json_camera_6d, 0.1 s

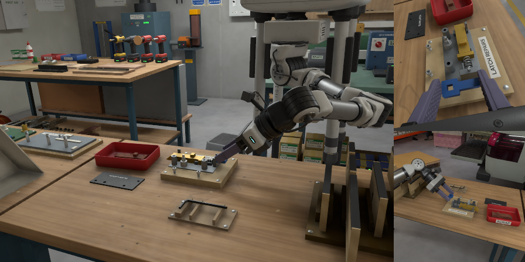R 70 55 852, -70 51 50, 38 -33 86, 53. Base. Camera 404, -4 -94 -33
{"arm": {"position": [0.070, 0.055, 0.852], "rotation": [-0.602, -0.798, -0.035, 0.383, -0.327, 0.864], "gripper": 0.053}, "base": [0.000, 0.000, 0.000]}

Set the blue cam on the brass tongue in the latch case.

{"arm": {"position": [0.055, 0.037, 0.851], "rotation": [-0.600, -0.799, -0.036, 0.383, -0.327, 0.864], "gripper": 0.043}, "base": [0.000, 0.000, 0.000]}
